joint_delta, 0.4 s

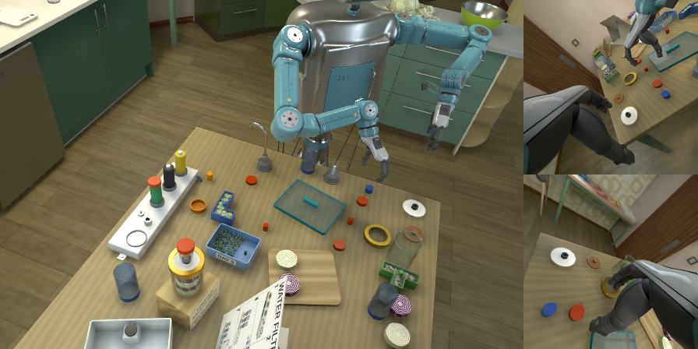R joints 60 27 -82 119 25 -91 80, 412 -50 164, -1 0 -100, 100 10 -1, 73, tips 15 3 125, 21 90 126, 4 90 126. L joints 89 68 -99 131 61 -49 33, 396 199 234, 0 0 -100, -78 63 0, 88, tips 15 5 124, 21 -99 126, 4 -98 125. Torso joints 437. Base. Camera 1192 -944 1146, -63 36 -69, 42 90 9

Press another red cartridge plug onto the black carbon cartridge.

R428482443382398620517500t500500500i500499500m500500500 L500500500500500500500499t500499500i500500500m500500500 B500500500
